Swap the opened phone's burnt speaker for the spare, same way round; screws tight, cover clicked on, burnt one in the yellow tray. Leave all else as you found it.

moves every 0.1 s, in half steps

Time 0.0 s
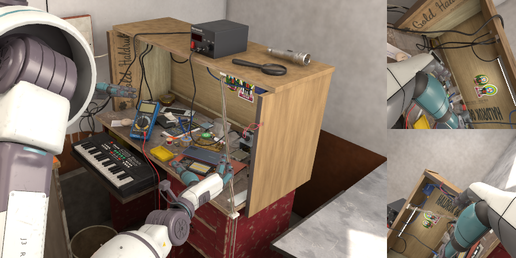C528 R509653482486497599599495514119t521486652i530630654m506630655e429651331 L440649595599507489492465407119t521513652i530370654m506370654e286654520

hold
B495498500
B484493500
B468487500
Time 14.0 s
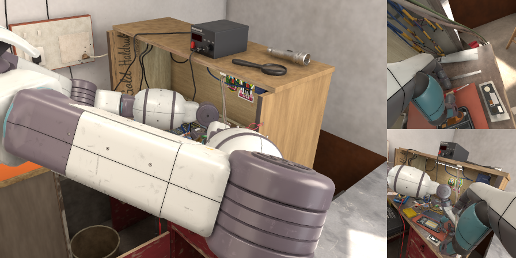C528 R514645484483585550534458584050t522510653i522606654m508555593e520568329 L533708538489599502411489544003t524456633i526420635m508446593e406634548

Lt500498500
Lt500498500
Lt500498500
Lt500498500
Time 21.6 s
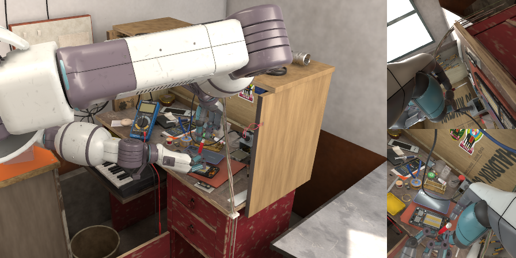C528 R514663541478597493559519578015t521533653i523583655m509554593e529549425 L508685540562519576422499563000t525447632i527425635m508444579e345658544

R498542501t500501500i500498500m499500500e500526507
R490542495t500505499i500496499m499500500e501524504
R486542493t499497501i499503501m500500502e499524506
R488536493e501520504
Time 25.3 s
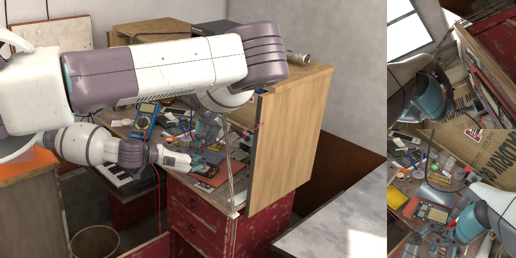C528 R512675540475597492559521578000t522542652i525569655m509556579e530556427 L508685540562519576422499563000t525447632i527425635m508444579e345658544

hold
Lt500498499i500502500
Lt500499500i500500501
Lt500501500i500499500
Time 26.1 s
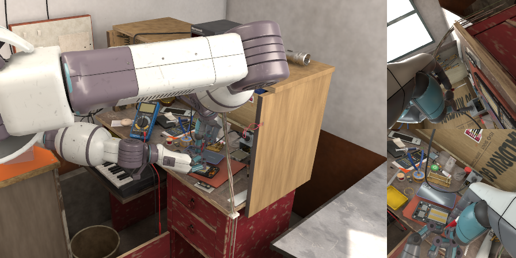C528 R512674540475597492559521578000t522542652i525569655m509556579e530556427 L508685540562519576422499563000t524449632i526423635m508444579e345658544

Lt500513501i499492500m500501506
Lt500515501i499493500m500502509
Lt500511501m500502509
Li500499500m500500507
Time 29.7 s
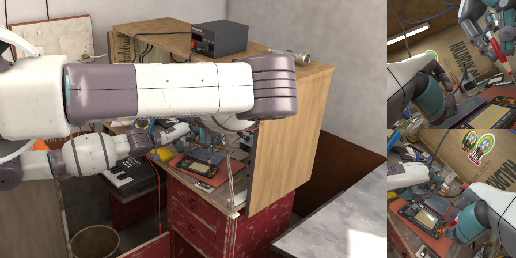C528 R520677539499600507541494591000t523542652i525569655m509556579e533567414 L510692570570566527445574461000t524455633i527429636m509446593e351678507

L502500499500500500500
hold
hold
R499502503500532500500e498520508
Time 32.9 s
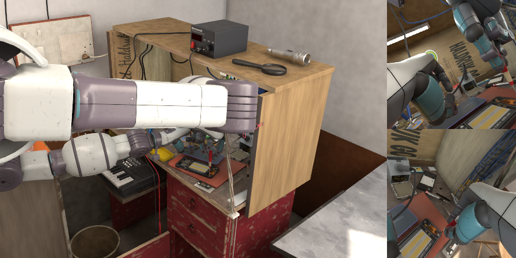C528 R520682540501600504597500476000t522542653i525569654m509556578e521588441 L510692570570566527445574461000t524455633i527429636m509446593e351678507

R500508500
hold
hold
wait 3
L503496501
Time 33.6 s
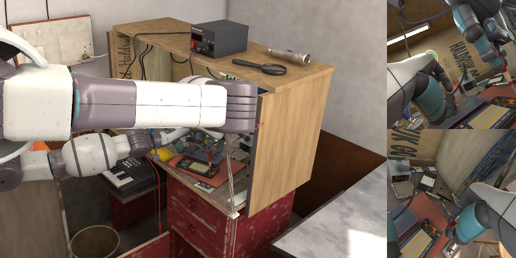C528 R520682540501600504597500476000t522542653i525569654m509556578e521588441 L510692570570566527445574461000t524455633i527429636m509446593e351678507

hold
hold
hold
hold
R499506498500476500500
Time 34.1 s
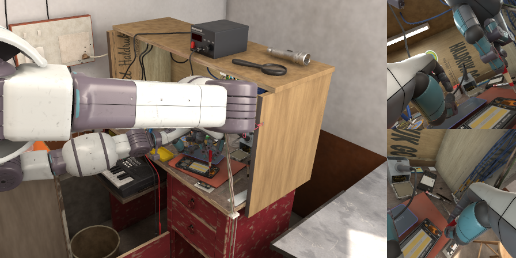C528 R520682540501600504597500476000t522542653i525569654m509556578e521588441 L510691570570566527445574461000t524455633i527429636m509446593e351678507

R500506500500450500500
R503506498499424503500e532468443
R504506499499410503500
R504506499501404502500e536460424
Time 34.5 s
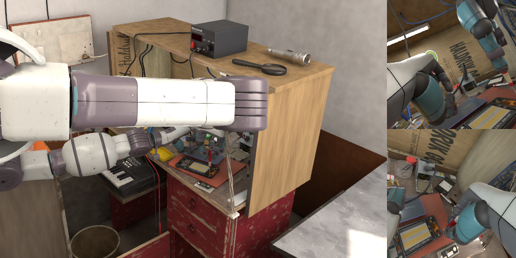C528 R521682540499600503598500522000t523542653i525569654m509556578e527583431 L510691570570566527445574461000t524455633i527429636m509446593e351678507

R500506500502402503500
R500506500502400503500e526462433
R502506499502402503500
R503506501501408504500e510448475
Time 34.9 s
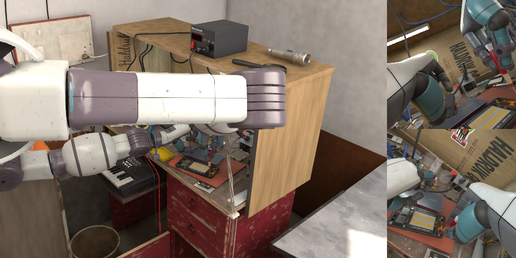C528 R520682541498600502568500574000t523542653i525569654m509556578e532574419 L510691570570566527445574461000t524455633i527429636m509446593e351678507

R503508501501416504500e503436505
R504504502502442503500e498446516
R503504501t500513496i502489497
hold
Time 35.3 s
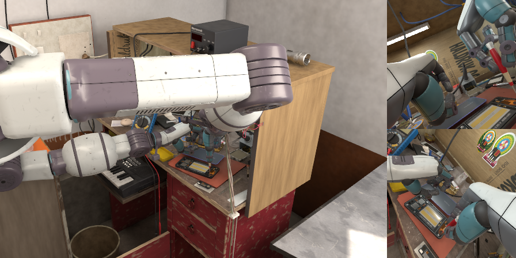C528 R521682541496600501525500597000t523542653i525569654m509556578e532565421 L510691570570566527445574461000t524455633i527429636m509446593e351678507

hold
hold
hold
R500498500
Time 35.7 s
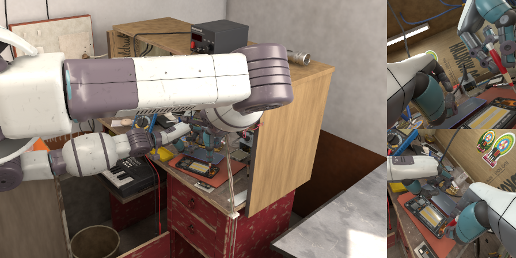C528 R521682541495600501525500597000t523542653i525569655m509556578e532565421 L510691570570566527445574461000t524455633i527429636m509446593e351678507

R499494498500504500500
R498494497500532500500t499510496i501490496e505528482
R498494497500562500500t500505498i500494498
R499498498499584498500i500495498e496562498
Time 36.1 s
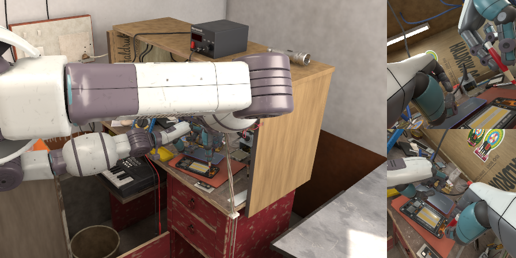C528 R520681540495600502544501590000t521542652i524569655m509556578e533570418 L510692570570566527445574461000t524455633i527429636m509446593e351678507

R502496499501598497500t501507498i501494498e489552526
R497498499501606497500t501509498i501492497
R496504498499610498500t501510498i501490497e471546573
R497500499498612497500t502511497i502489496
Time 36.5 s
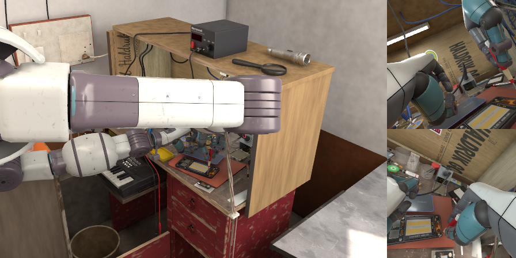C528 R521681540496600505592502538000t521542652i524569655m509556578e529580425 L510692570570566527445574461000t524455633i527429636m509446593e351678507

R498498501497612495500t502512496i502488495e454540594
R495506496496596498500
R497502499496556498500i502488496
hold
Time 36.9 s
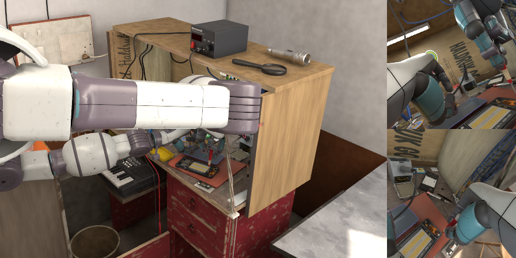C528 R521681540500600506597502477000t522543652i525569654m509556578e522588439 L510692570570566527445574461000t524455633i527429636m509446593e351678507

Rt501511497i502489497
R499500498499500498500t501506499i501493498
Rt501504499i501496498
hold
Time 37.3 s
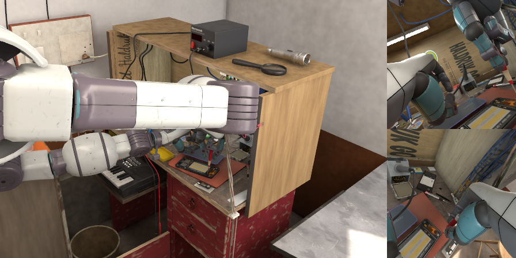C528 R521681539501600505597501475000t521542653i525569655m509556578e522588440 L510691570570566527445574461000t524455633i527429636m509446593e351678507

hold
Ri500495499m500500501
L499502498
hold
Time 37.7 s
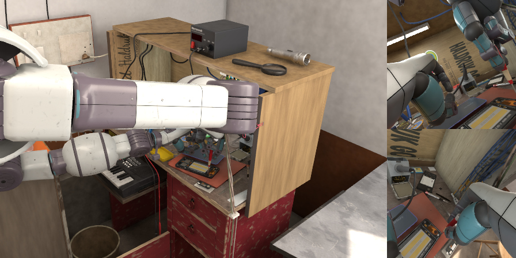C528 R520681539501600505597500475000t522542652i524570655m509556579e522588440 L510692570570566527445574461000t524455633i527429636m509446593e351678507

hold
hold
R497500499501500490500
R497498499502500484500
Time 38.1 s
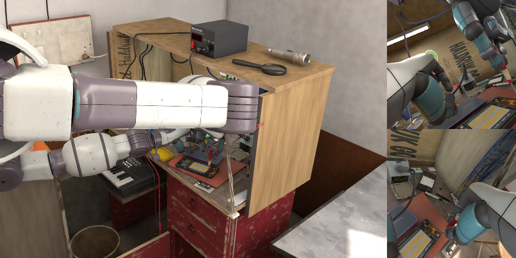C528 R521681539501600505597500475000t522542652i524570655m509556579e522588440 L510692570570566527445574461000t524455633i527429636m509446593e351678507

R496498501503500486500t501506499i501493498e496494512
Rt501505499i501494498
hold
hold
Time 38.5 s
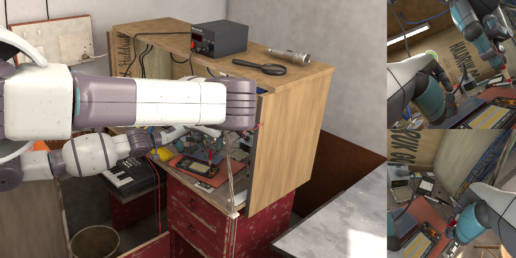C528 R520681540509599506597493475000t522542653i524570655m509556579e521587442 L510692570570566527445574461000t524455633i527429636m509446593e351678507

hold
hold
R499494498 Lt500503500i499497500
R497488499498496501500 Lt500507500i499493500
R496486501499478506500 Lt500510500i499490499
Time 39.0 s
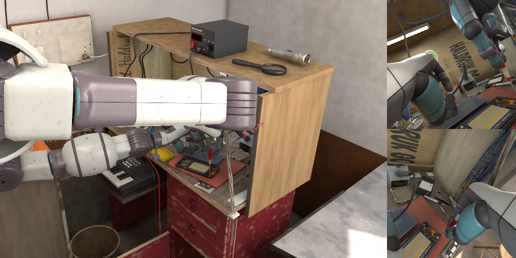C528 R520680539509599506597493476000t522542653i524570655m509556579e521587441 L510692570570566527445574461002t524458633i527426636m509446593e351678507

R493490500500460512500
R492492498501448516500t501506498e531472444 Li499496500
R491494497502446518500t501508498i501493498e530470443 L499498496504500502500
R490494499502446518500t501509497i501491497m500500499 L490494485517504511500
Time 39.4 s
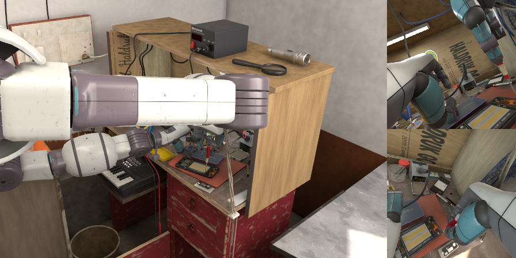C528 R518678539498600506600502508000t522542653i524570655m509556579e527582432 L510692570570566528445574461013t524465633i526418635m509446593e351678507

R489494502502446518500t501511497i502490497 L481490474531510523500e458482549
R488494503502444518500t501512496i502488496 L475488469542512528500e448472570
R489492502502444518500t501513496i502487495 L473486470543514529500e451466575
R488494500502446518500 L473490465541514530500e455464574
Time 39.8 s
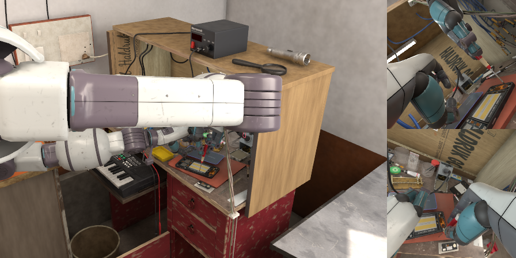C528 R515677540486599504591511541000t522543652i525569655m509556579e530578422 L506690565562568539433572482013t524465633i526418635m509446593e342674517

R488494500500446519500 L475488466541514530500e462460577
R489496502500446519500i502487496 L475488466543514529500
R491494504502448518500 L475488469543514529500
R495496503503466512500 L474490467541514530500
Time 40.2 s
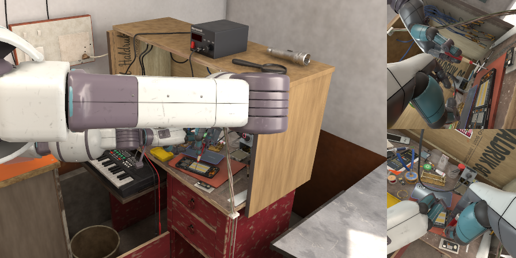C528 R512676540474596495564521574000t522543652i524569655m509556578e532576417 L499687558551565556417555512013t524465633i526418635m509446593e336666531

L478490466541514530500
R498498501t502510497i502489496 L484492465540514529500
Rt501506499i501494498 L491494461542514528500
Rt501505499i501495498 L503494453544518519500
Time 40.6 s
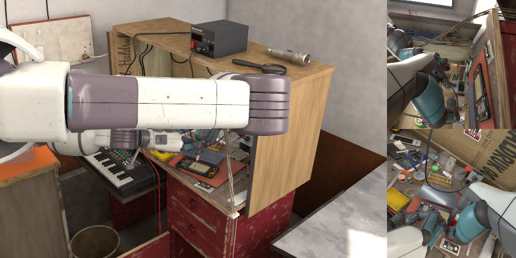C528 R512675540472596494559522578000t521542653i525569655m509556578e532576416 L495685551545555570411530533013t524465633i526418635m509446593e335659542

L513498444545522511500e516492514
Rt506508498i501494498 L523502433547524506500i500498500e520502501
Rt505505499i500495499 L531500437547524503500e528504499
Rt505506499i501493498 L534502447544522502500
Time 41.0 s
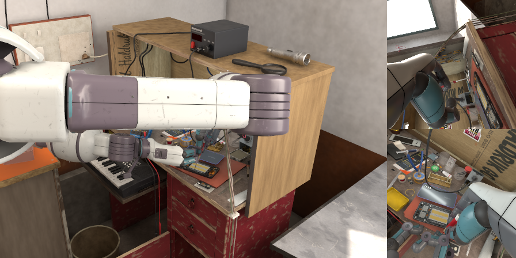C528 R512675540472596494559522578000t522543653i524570655m509556578e532576416 L499683540555533577417511554013t524465633i526418635m509446593e339658543

Rt502505499i501494499 L534504461538520504500
Ri501494498m500500501 L530504483524514504500
L525504505510506501500
L521506517
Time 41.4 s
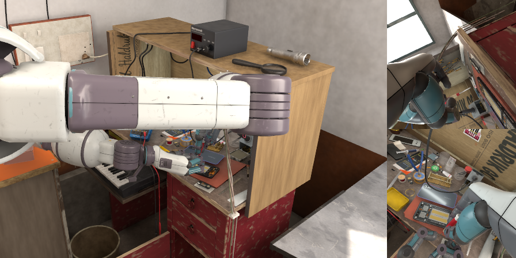C528 R512675540472596494559522578000t523542653i524570655m509556579e532576416 L505683535562520576422499563013t524465633i526418635m509446593e344658544

L520506523
L515502519
L509504513
Rt500505498i501493498
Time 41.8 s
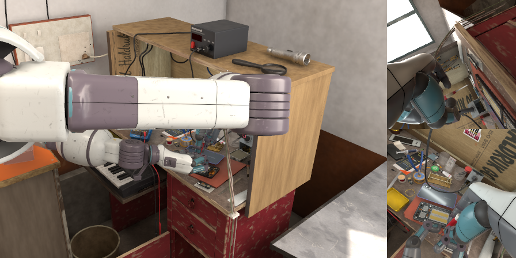C528 R512675540472596495559522578000t523543653i524571655m509556579e532576416 L509685539562519576422499563013t524465633i526418635m509446593e347658544

L502500503
Rt500506498i501491497
Rt500507498i502489496m500500499
Rt500509498i502487496 Lt500498500i500501500
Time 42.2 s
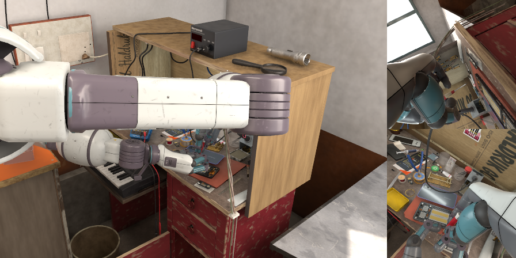C528 R512675540472596495559522578000t523544652i524570655m509556579e532576416 L509685539562519576422499563013t524465633i526418635m509446592e347658544

Rt501511497i503486495 Lt500495500i500505500
hold
Ri502485495 Li500505500
Li500505500
